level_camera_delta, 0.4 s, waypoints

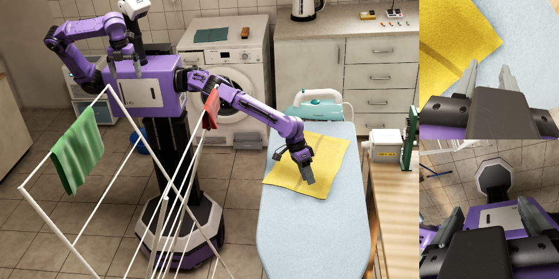R -425 749 1626, 0 100 0, -98 0 18, 94. L 236 1073 1264, 26 92 -29, 18 -34 -92, 40. Camera 2028, -7 56 83, 99 12 0

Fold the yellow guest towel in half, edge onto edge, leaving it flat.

R500500500500500500500 L463508519536554507500
